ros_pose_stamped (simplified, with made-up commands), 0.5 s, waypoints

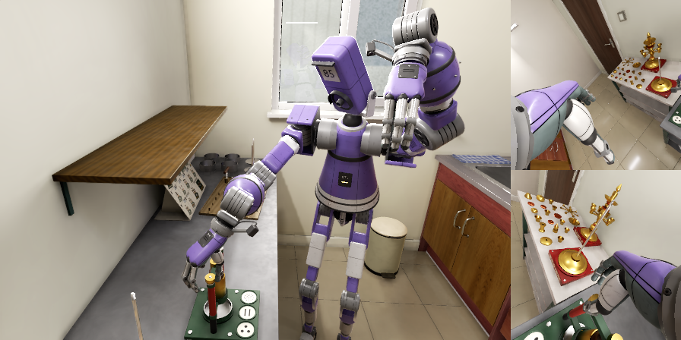R 712 -254 214, 0 0 -100, 82 -57 0, 44, tips 17 16 125, 24 75 125, 6 75 126, -10 41 66. L 585 122 620, 0 0 -100, -100 0 0, 96, tips 15 12 123, 21 -106 124, 4 -106 125, -13 -107 122. Base. Camera 1231 104 783, -85 -36 -38, -39 92 0
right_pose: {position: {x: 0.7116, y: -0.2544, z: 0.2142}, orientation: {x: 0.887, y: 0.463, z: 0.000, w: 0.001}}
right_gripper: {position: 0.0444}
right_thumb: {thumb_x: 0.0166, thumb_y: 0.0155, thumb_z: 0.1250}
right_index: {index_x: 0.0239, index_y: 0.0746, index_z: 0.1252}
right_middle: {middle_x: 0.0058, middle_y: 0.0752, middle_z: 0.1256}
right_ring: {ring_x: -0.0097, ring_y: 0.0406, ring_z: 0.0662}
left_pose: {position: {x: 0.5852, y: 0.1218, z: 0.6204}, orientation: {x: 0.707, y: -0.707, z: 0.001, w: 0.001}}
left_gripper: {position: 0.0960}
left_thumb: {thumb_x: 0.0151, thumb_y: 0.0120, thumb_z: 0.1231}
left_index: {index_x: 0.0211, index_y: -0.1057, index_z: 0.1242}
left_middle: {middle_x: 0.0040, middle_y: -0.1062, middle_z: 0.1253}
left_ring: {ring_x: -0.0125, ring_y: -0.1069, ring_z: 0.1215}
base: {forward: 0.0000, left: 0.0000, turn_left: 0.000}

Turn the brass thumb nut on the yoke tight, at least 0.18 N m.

right_pose: {position: {x: 0.7280, y: -0.2859, z: 0.2146}, orientation: {x: 0.887, y: 0.462, z: 0.000, w: 0.003}}
right_gripper: {position: 0.0358}
right_thumb: {thumb_x: 0.0164, thumb_y: 0.0243, thumb_z: 0.1237}
right_index: {index_x: 0.0240, index_y: 0.0748, index_z: 0.1252}
right_middle: {middle_x: 0.0058, middle_y: 0.0760, middle_z: 0.1255}
right_ring: {ring_x: -0.0098, ring_y: 0.0407, ring_z: 0.0654}
left_pose: {position: {x: 0.5858, y: 0.1217, z: 0.6200}, orientation: {x: 0.707, y: -0.707, z: 0.001, w: 0.001}}
base: {forward: 0.0001, left: 0.0000, turn_left: 0.000}
